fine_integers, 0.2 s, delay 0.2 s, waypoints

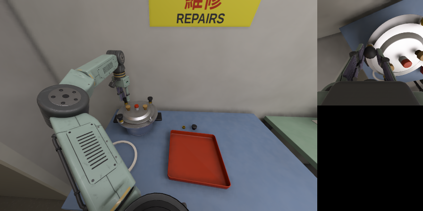R 825 186 180, 0 0 -100, -43 -90 0, 32. Base. Camera 242 -4 562, 79 -4 -61, -5 -100 0
82471,18630,18039,30622,-6994,-40,3187,0,0,0

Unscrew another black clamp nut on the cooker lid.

82472,18616,18032,30619,-6998,-48,4007,34,17,2
